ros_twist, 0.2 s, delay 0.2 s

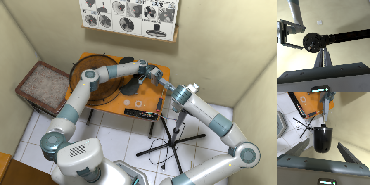R 599 -191 1070, 40 -7 -91, 87 -27 41, 126. L 684 -91 932, -22 -97 4, 0 -4 -100, 5. Base. Camera 29 -257 2259, 37 23 -90, 48 -88 -3

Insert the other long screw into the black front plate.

right_twist: {linear: {x: 0.002, y: -0.005, z: -0.004}, angular: {x: -0.01, y: 0.03, z: 0.03}}
right_gripper: {position: 0.126}
left_twist: {linear: {x: 0.000, y: 0.000, z: 0.000}, angular: {x: 0.00, y: 0.00, z: 0.00}}
left_gripper: {position: 0.005}
cmd_vel: {linear: {x: 0.000, y: 0.000}, angular: {z: 0.00}}
